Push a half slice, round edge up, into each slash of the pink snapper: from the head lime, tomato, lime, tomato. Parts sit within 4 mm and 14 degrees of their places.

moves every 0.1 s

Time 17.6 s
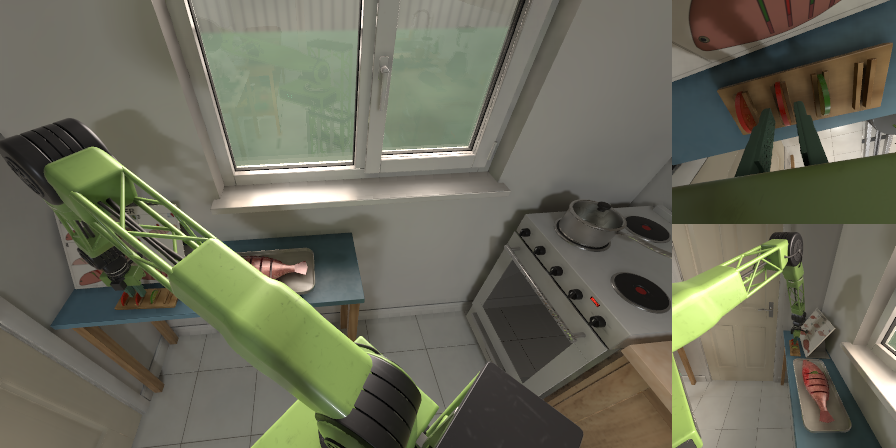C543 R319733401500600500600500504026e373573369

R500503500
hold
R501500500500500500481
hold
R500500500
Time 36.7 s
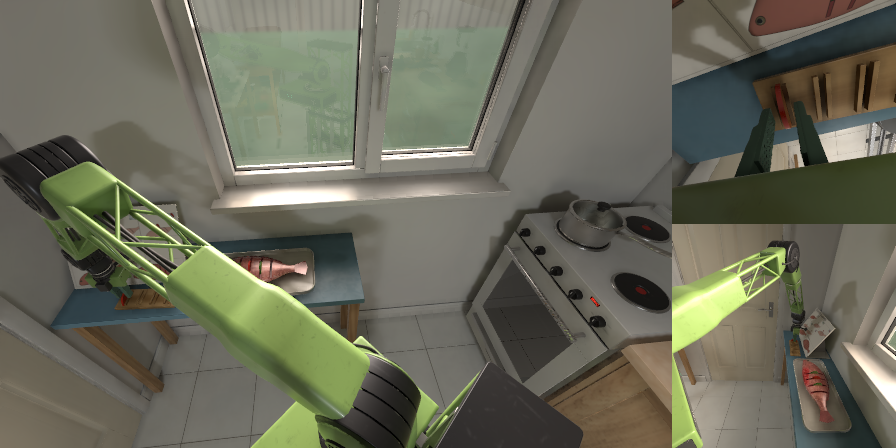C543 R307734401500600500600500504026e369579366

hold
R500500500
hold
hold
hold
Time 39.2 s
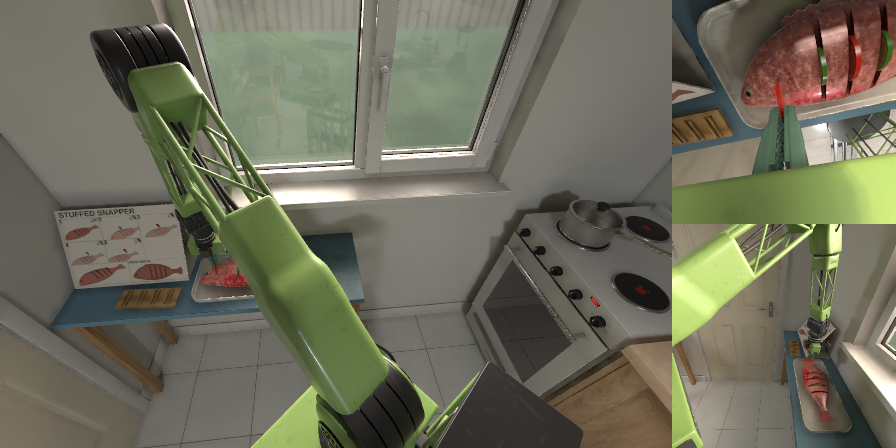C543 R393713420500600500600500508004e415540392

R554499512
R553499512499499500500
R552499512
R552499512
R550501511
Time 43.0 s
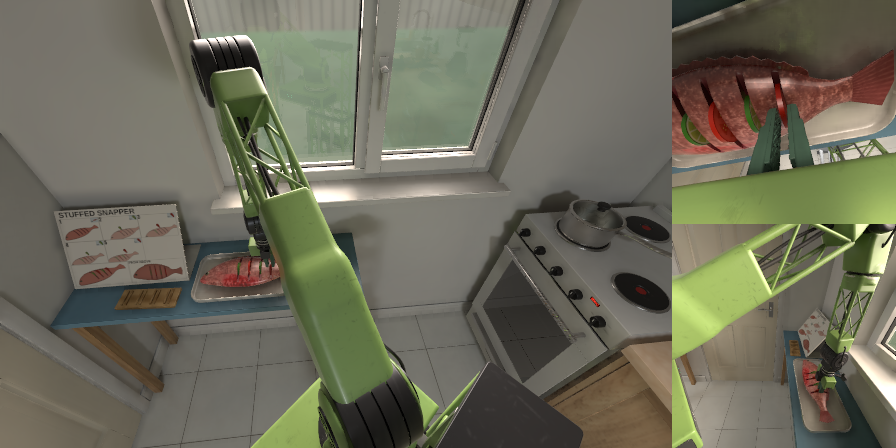C543 R435726429500600500600500509011e442548417

R500476499
R497469497
R491465490
R485464484500500500540
R480468479500500500540
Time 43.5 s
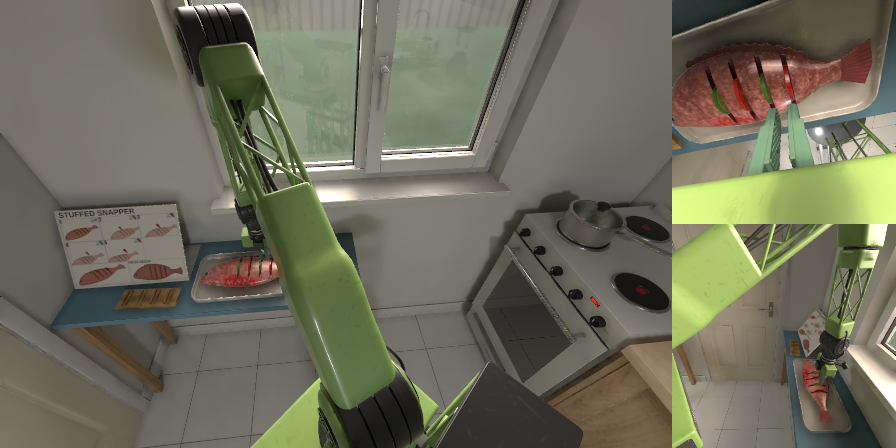C543 R431710426500600500600500509014e443533406

R478475477500500500540
R481482480500500500540
R486487485500500500540
R492492491500500500540
R494495494500500500533
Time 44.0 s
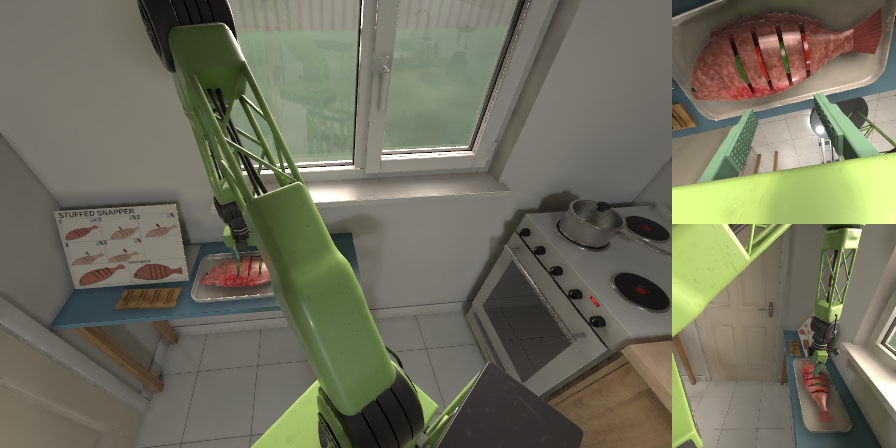C543 R423700416500600501600500509082e438524394

R497497497
hold
hold
hold
hold
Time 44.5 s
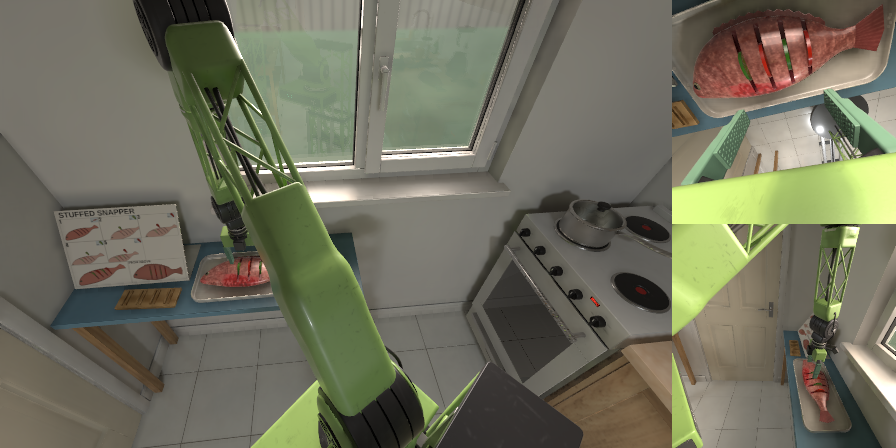C543 R422700416500600500600500509101e437524393

hold
hold
hold
hold
hold
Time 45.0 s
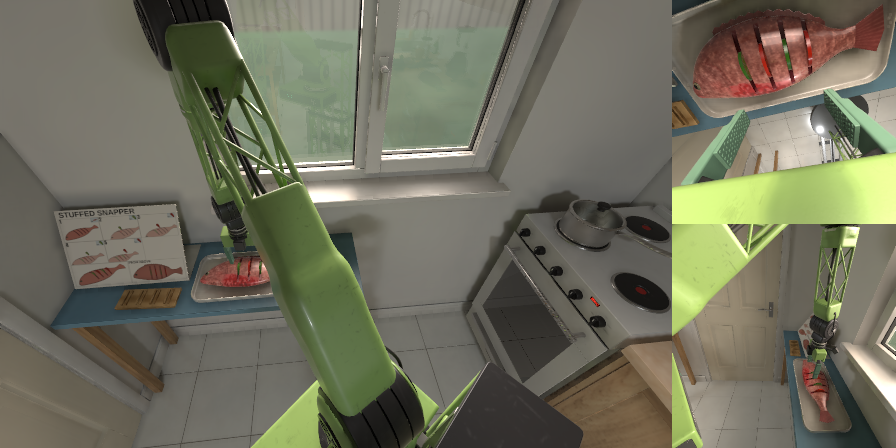C543 R422700416500600500600500509101e437524393

done
